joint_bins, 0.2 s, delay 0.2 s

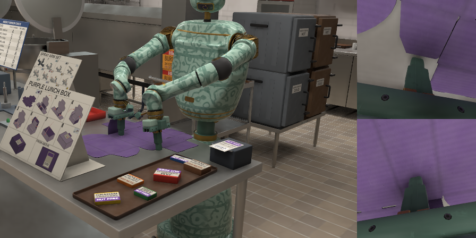R joints 69 9 -78 59 96 -100 -9, 534 -60 915, 0 1 -100, 100 -1 0, 0. L joints 84 19 -110 67 108 -88 -13, 539 182 914, 1 20 -98, -100 2 -1, 0. Torso joints 416. Base. Camera 1675 1294 1498, -72 -64 -28, -67 74 4

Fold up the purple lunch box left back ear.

128 126 128 124 127 129 126 0 128 127 128 127 128 128 128 0 128 128 128 128
